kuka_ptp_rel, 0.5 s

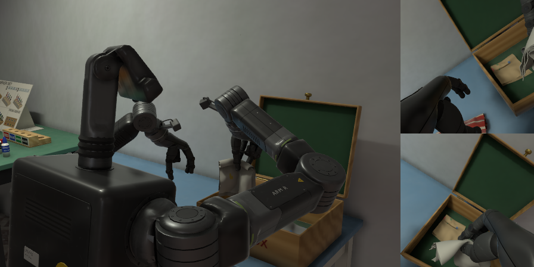R joints 102 13 -66 90 60 -97 72, 558 28 233, -5 14 -99, 100 0 -5, 0, tips 13 39 125, 25 49 125, 2 50 125, -10 43 56, -22 42 51. L joints 73 48 -37 117 58 -99 50, 520 224 178, 0 -11 -99, -100 0 0, 66, tips 15 -6 124, 24 -87 125, 7 -87 125, -10 -40 66, -22 -39 60. Torso joints 176. Base. Camera -378 -622 615, 74 63 -25, 65 -76 -1

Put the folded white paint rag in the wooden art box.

R: PTP_REL {A1 -1.47, A2 -2.75, A3 -1.60, A4 -5.39, A5 -1.38, A6 2.33, A7 -2.19}
L: PTP_REL {A1 -1.30, A2 3.22, A3 1.65, A4 -1.11, A5 1.21, A6 1.79, A7 -3.39}
L: GRIP(69.8)
L: SET_thumb({thumb_x -0.1, thumb_y 2.1, thumb_z 0.0})
L: SET_index({index_x 0.0, index_y -1.5, index_z 0.0})
L: SET_middle({middle_x 0.0, middle_y -1.5, middle_z 0.0})
